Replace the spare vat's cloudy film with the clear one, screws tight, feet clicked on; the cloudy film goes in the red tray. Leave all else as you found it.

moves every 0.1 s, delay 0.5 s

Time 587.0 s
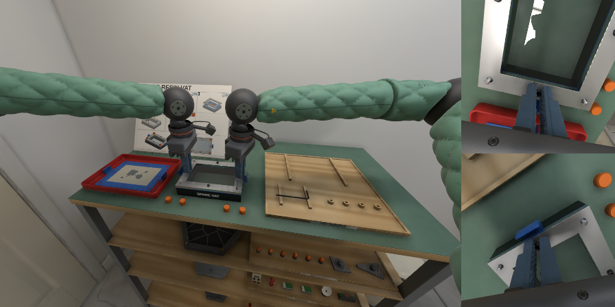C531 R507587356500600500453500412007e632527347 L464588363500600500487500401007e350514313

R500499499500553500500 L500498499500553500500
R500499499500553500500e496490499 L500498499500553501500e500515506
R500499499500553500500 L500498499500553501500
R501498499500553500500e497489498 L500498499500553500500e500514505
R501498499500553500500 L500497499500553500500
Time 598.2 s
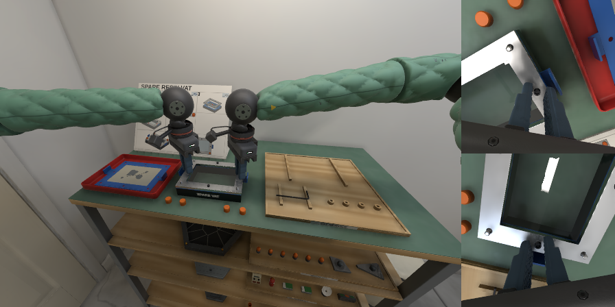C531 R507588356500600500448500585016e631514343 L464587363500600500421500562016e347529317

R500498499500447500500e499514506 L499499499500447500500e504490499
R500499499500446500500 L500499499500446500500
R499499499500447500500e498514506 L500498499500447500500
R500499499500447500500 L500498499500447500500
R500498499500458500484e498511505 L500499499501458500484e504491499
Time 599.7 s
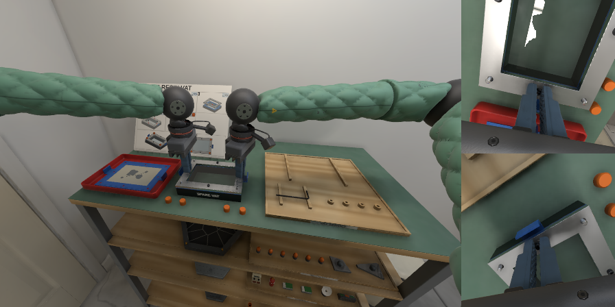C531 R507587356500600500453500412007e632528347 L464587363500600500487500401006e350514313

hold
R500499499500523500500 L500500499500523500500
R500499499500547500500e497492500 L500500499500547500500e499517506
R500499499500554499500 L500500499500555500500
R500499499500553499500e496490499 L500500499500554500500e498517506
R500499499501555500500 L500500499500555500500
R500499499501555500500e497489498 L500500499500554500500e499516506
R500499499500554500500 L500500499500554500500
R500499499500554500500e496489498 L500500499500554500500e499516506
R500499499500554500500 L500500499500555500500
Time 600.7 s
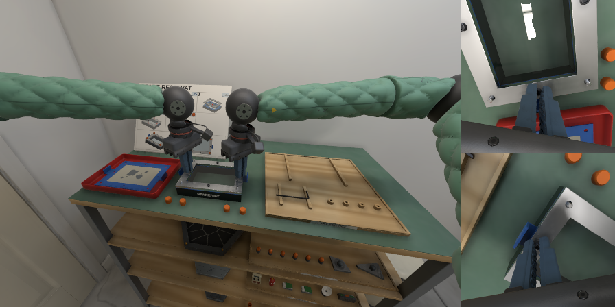C531 R507587356500600500410500457007e632523346 L464587363500600501430500429006e348520315

R501499499500552499500e496489498 L500500499500553500500e500515505
R501499499500554499500 L500500499500554500500
R501499499501553500500e495487497 L500500499500553500500e501514505
R501499499501553500500 L500500499500553500500
R501499499500553499500e494487498 L500500499501553500500e501514505
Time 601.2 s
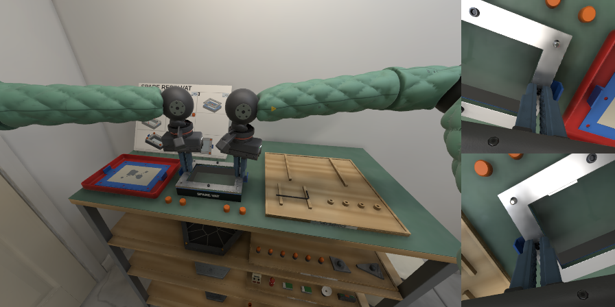C531 R507587356500600500417500556007e631516344 L464587363500600500403500523006e347528316

R501499499500554499500 L500500499501554500500
R501499499500553499500e493485497 L500500499500553500500e501513505
R501499498500554500500 L500500499500554501500
R501499498500555500500e493484496 L500500499501555500500e502513503
R501499498500554499500 L500500499500554500500
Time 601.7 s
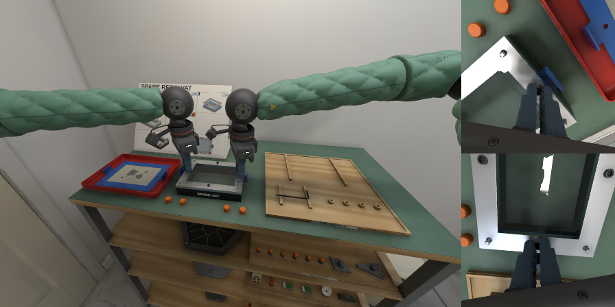C531 R507587357500600500504500600007e629508341 L464587363501600500469500595006e347533318

R501499498500553499500e490483496 L500500499500553500500
R501499498500555499500 L500500499500555500500
R501499498500554499500e489481495 L500500499501554500500e501512503
R501499498500553499500 L500500499501553500500
R500499498500554500500e487480493 L500500499500555500500e501511503
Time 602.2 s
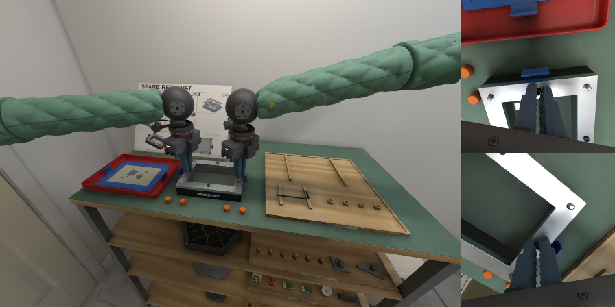C531 R507587357499600500587501549007e627499337 L464587363500600500565500576006e346539319

R500499498500553500500 L500500499500553500500
R500499498500552500510 L500500499500552500510e501511503
R500499499500536499509 L500500499500536500500
R500499499500515499500 L500500499500515500500
hold
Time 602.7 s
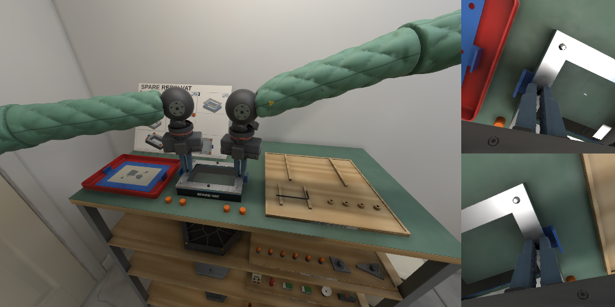C531 R507588357500600500587500451007e623487332 L464587363500600500599500484006e347544320

R500498499500498500500 L501498499500498500500
R500498498500481501500 L501498499500481500500
R501499498500461500500e508521512 L500498499500461500500e501496500
R501500499500450500500 L500499499500450500500
R500499499500446500500e508526515 L501499499500446500500
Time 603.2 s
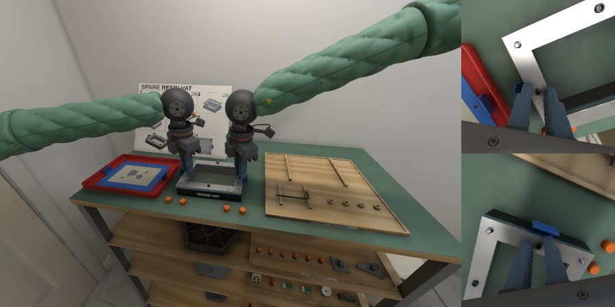C531 R507588357501600500542500409016e619481329 L464588363500600500571500429016e347547321

R500499499499446500500 L501498499500446500500
R500498499500447500500e506523513 L500498499500447500500e501492500
R500499499500445500500 L500499499500446500500
R500499499500446500500e505522511 L500498499500446500500e502493500
R500499500500447500500 L500499499500447500500
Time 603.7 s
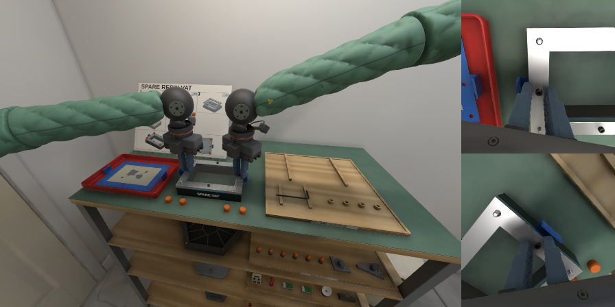C531 R507587356500600500586500449016e623489333 L464588363500600500598500482016e346543320

R500498499500447500500e503521510 L500499499500446500500e502493500
R500499499499447500500 L500498499500447500500
R500499499500446500500e503520509 L500498499500446500500e502492500
R500500499500447500500 L500499499500446500500
R500499498500446500500e502518508 L500498499500446500500e502492500
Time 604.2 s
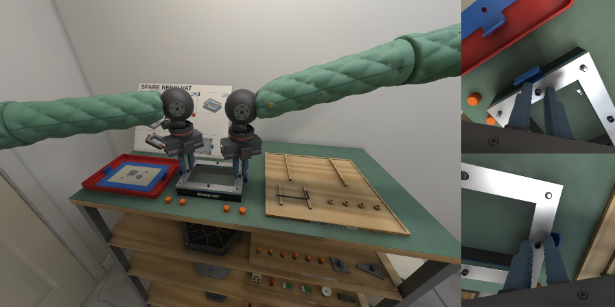C531 R507587356500600500588499547016e627501338 L464588363500600500567500574016e346538319

R500499499499446500500 L500499499500446500500
R500499499499446500500e501518508 L500498499500446500500e502491500
R500499499500446500500 L500499499500446500500
R500498499500446500500e501516507 L501498499500447499500e502491499
R500499499500446500500 L500499499500446499500
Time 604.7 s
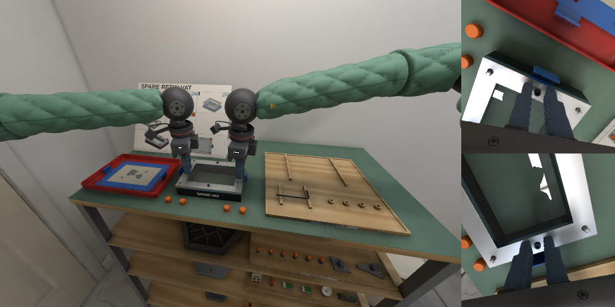C531 R507587356501600500508500600016e630509341 L464587363500600500472500596016e347533317

R500499499500447500500e500515506 L500498499500447500500
R500499499499447500500 L500499499500446500500
R499498499499446500500e500516506 L500498499500446500500e504488500
R500499499500447500500 L500499499500447500500
R500499499500445500500e500515506 L500498499500446500500
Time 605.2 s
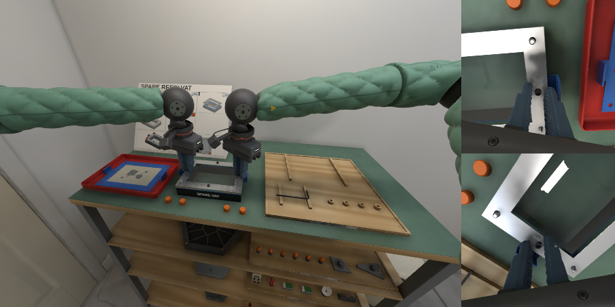C531 R507587356500600500418500558016e631518344 L464588363500600500404500526016e347526316

R500499499500446500500 L500499498500446500500
R499498499500447500500e499514505 L500498499500447500500e504488499
R499499499500459500484 L500499499500459500484
R500499499500480500500 L500498499501480500500
hold
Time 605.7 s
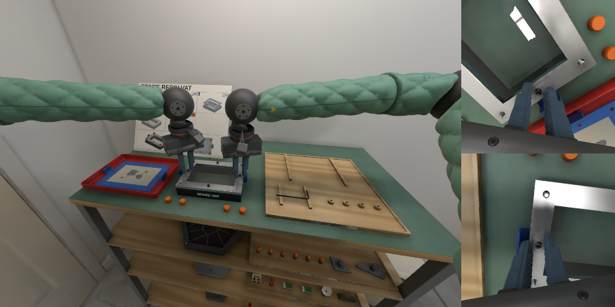C531 R507587356500600500408500461016e632525346 L464588363500600500427500431016e349520314

hold
hold
hold
hold
hold
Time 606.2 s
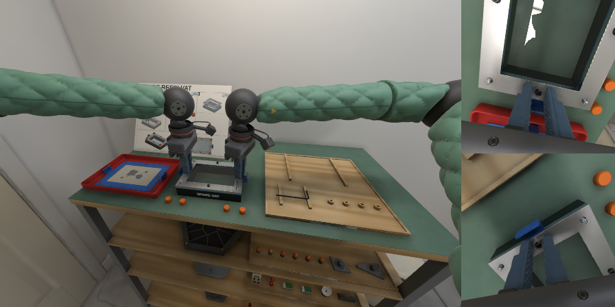C531 R507587356500600500454500411007e632529347 L464588363500600500487500401007e350515313

R500499499500524500500e498496500 L499498499500523500500
R500499499500547500500 L499499499500547500500
R500499499501554500500e497490499 L499499499500554500500e498518506
R500499499501555499500 L500498500500555500500
R500499499500554500500e497490498 L500499500500554500500e499516506
R500499499500554500500 L499499499500553500500
R500499499500554500500e497490498 L500499499500553500500e499515505
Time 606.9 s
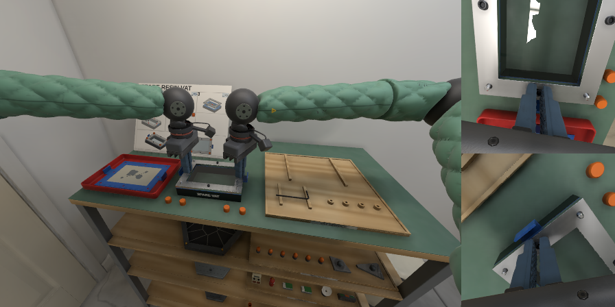C531 R507587356500600500427500432006e632527346 L464588363500600501454500411007e349518314

R500499499500554500500 L500499499500554500500
R500499499501553500500e496489498 L500499499500553500500e500515506
R500499499501554500500 L500499499500555500500
R500499499500554500500e495488498 L500499499501554500500e500514505
R500499499500554500500 L500499499500554500500
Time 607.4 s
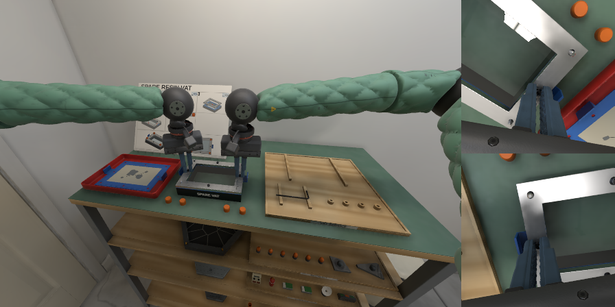C531 R507587356500600500404500529006e631519344 L464588363501600500400501493007e347525315

R500499499500553499500e495487498 L500499499500553500500e501513505
R501499499500554499500 L500499499500554500500
R500499499501554500500e494486497 L500499499500555500500e501514504
R501499499501553500500 L500499499500554500500
R501499499500554499500e493485497 L500499499500553500500e501512504
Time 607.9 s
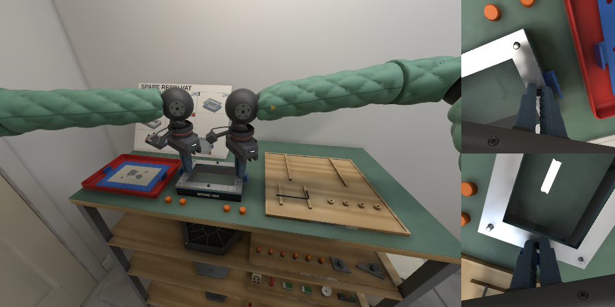C531 R507587357500600500474500597006e630512342 L464588363500600500442500581007e347532317

R501499499500554499500 L500499499500554500500
R500499498500554499500e491484496 L500499499500554500500e501512504
R500499498500554500500 L500499499500554500500
R500499498500554500500e490483496 L500499499500554500500e501512503
R501499499500553499500 L500499499500553499500
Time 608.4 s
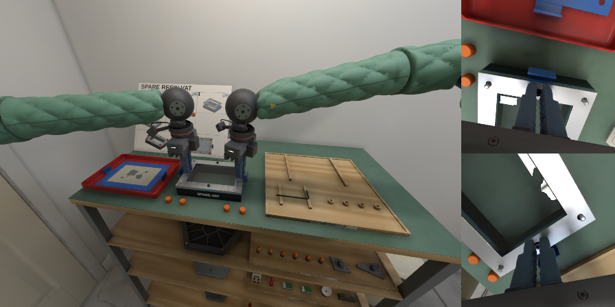C531 R507587357500600500568500573006e628503339 L464588363500600499538501592007e347537319

R500499499500553499500e488482495 L500499499500553499500e501512503
R500499499500555499500 L500499499500555500500
R500499499501554499500e486480494 L500499499501554500500e502511504
R501499499500553500510 L500499499500553500510
R500499499500536500509e489487496 L500499499500535500509
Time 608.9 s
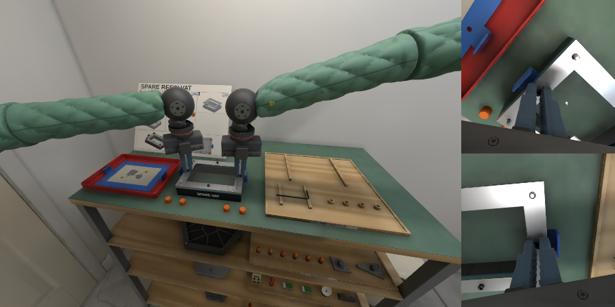C531 R507588357500600500598500481006e625493335 L464588363500600500599500516007e347543320

L500499499500514500500
R501499499500503500500
hold
hold
hold
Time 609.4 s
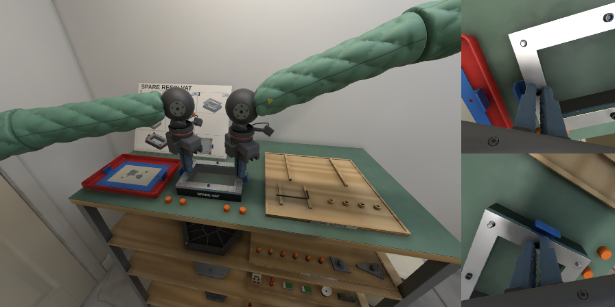C531 R507587357500600500545500411016e620482329 L464588363500600500573500432017e347547321

hold
R500494499
R501489499501498500504
R505485498501485502500
R510484497502471505500
R517484497503462507500e540529495
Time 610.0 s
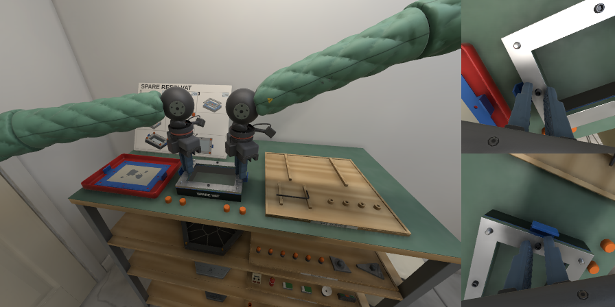C531 R507587356500600500542500409016e620481329 L464588363500600500571500430016e347547321

R523484497504455508500e547535490
R524485496506453508500e547539488
R524487496508453508500e546541486
R524487496510453508500e543540483
R524487495512453507500e540539480 L499498499
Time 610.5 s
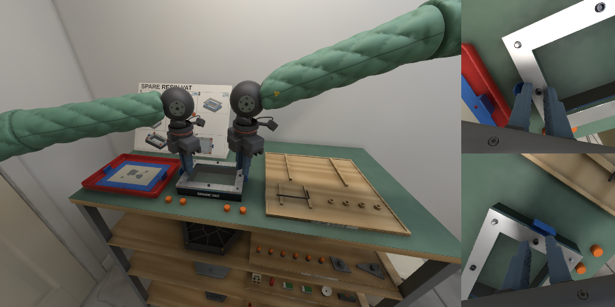C531 R510581356495600502567505426020e632488325 L464588363500600500571500430016e347547321

R524487495513454507500e536538479 L499494499
R524487496514454506500e534537478 L502489499500498500504
R524487496516455506500e530536477 L514483495500486500500
R523488496517456506500e527534476 L528481490500473500500
R522487496517459506500e523531476 L541486486500464500500e530481523
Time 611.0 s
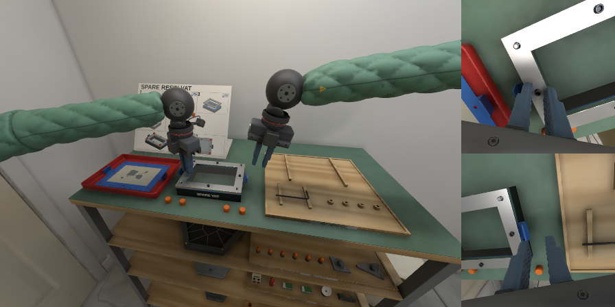C531 R523574354478597504597522507020e658509314 L464588363500600500571500430016e346547321

R521488496518461505500e520528477 L549494484500460500500e538482526
R521488496519462505500e518527477 L553498482501458500500e543483527
R520487496520464504500e517525477 L553498482501457499500e546485526
R520487496521464504500e515524476 L553498482500457499500e547481524
R520488496523463504500e515524474 L555499481500456499500
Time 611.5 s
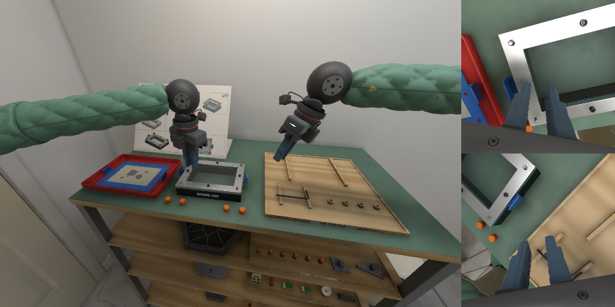C531 R537568353462592506555517582020e675528299 L473581361500600500588500452020e355539327

R521487496524463505500e514524473 L556499481500455499500
R522486496526463504500 L558498481500454499500
R523486496528463504500 L557498481500454500500
R522487496528465504500 L550500484500460500500e553482511
R522487496529466504500 L544501486500464499500e547484507
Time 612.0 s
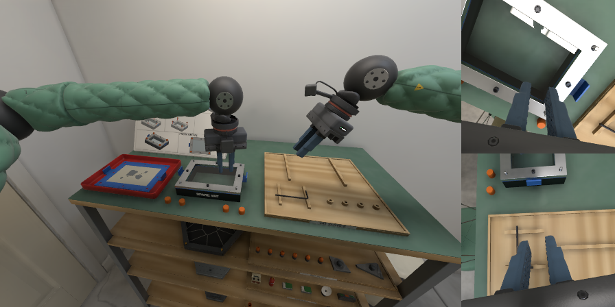C531 R548562351449586508488483598020e684541284 L502580351500600500595500530020e380527340

R519488496527470503500 L532505489500471499500e536490505
R515490496523476502500 L520510492500479499500e525499505
R507493498514486501500 L509507496500488499500
R501497499 L502502498
hold
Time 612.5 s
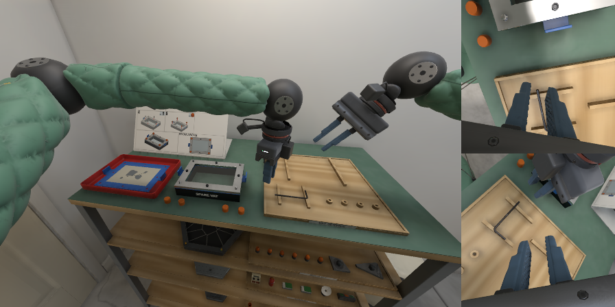C531 R561555349436576511437440549020e690554268 L532581342499600500543500590020e408515347

hold
hold
hold
L499498499
hold
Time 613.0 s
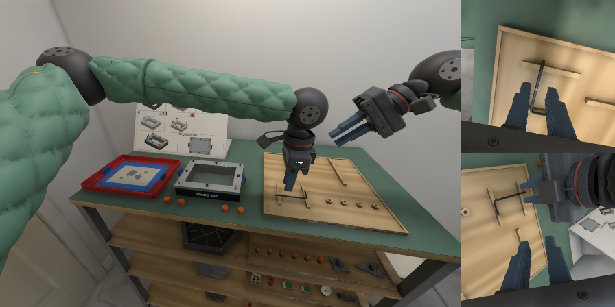C531 R566552349430571511430429511020e691557263 L540584340500600500517500598020e414514348

hold
hold
L500513499
L500525499501499500500
L500524499
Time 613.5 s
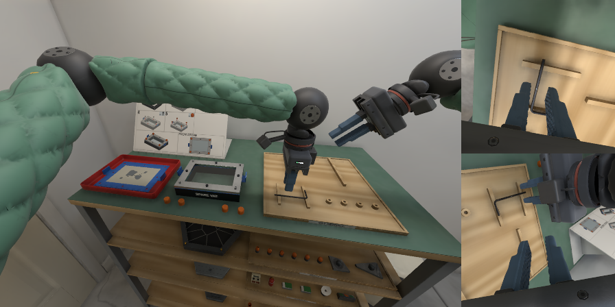C531 R566552349430571511430429511020e691557263 L540584340500600500518500598020e414514348

L500514499
L499507498
hold
L499499499
L499499499500500500480
hold
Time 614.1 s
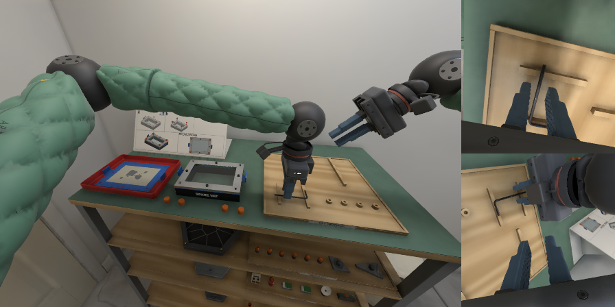C531 R566552349430571511430429511020e691557263 L540593340500600500517500599020e416519350

hold
hold
L500498499
L500495499
L499492499
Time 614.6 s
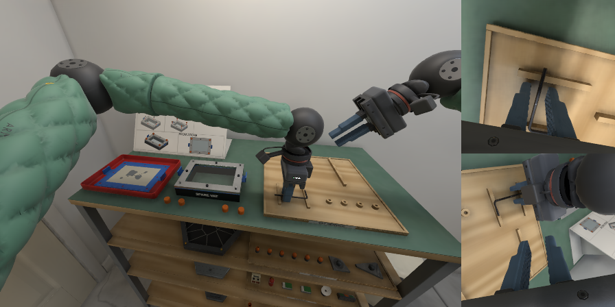C531 R566552349430571511430429511020e691557263 L540594340500600500517500599006e416519350

L499488499e502496499
L499486499e502494498
L499489499
hold
hold
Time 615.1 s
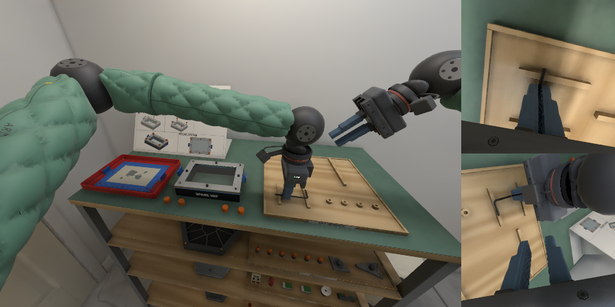C531 R566552349430571511430429511020e691557263 L540593340500600500517500599003e415519350

hold
hold
L499489499
R497498499 L498479500500500498500
R485498501 L490475504498500490500
R470499503 L479476509497500482500
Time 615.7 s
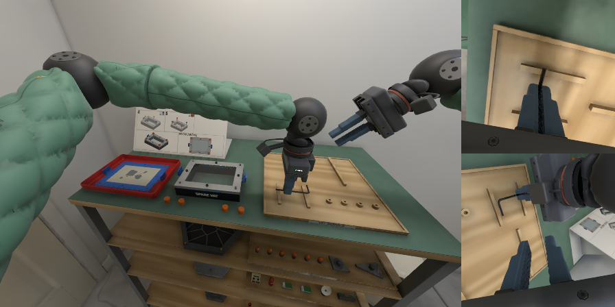C531 R566552349430571511430429511020e691557263 L540589340500600500517500599003e415516349

R456500506 L471480514496500478500e435534492
R449500507 L470483515496500478500e436539489
R449500506e484471542 L471484515496500478500e439542485
R451500506e481471542 L471484515496499478500e441547482
R456498505e480475539 L470483514496499478500e444550480
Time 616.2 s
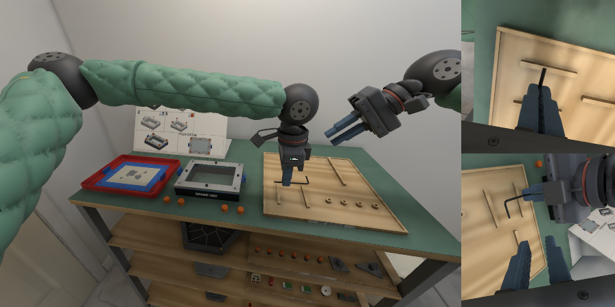C531 R560552350430571511430429511020e689554269 L535580342514599498517499599003e400519347

R462499504e482480534 L471484514497500478500e451549478
R471499503 L475486512497500482500
R479499502 L481489509498500486500
R489498500 L490493505499500492500
R496498499
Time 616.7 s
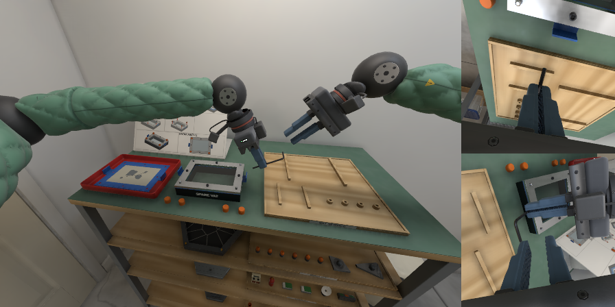C531 R534553354431571511430430511020e681538291 L520571351553584492516500599003e367541336

hold
hold
hold
hold
R498499499
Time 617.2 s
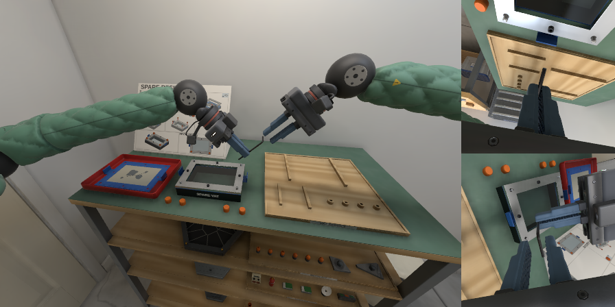C531 R525553355430571511430429511020e677534299 L512567355570571489516500599003e355555329

hold
hold
hold
hold
R494503500501500501500
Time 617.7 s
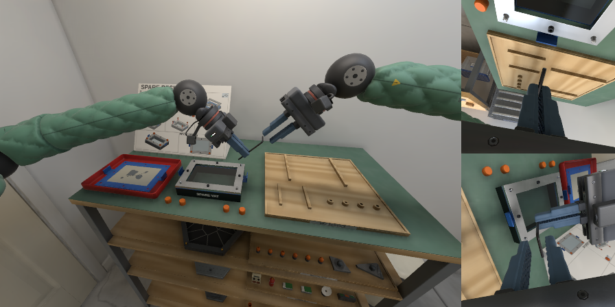C531 R524553355430571511430429511020e676533299 L512567355570571489516500599003e355555329

R489508501
R486512502500500501500
R484513502
R486511501
R490508500e494495509
Re496497505
R498499498
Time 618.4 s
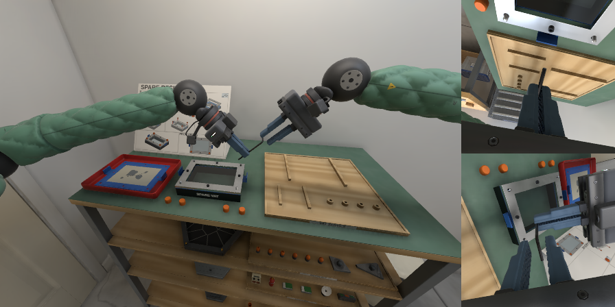C531 R522556356430570512431429511020e675533302 L512567355570571489516500599003e355555329

hold
R499499499500500500480
hold
hold
hold
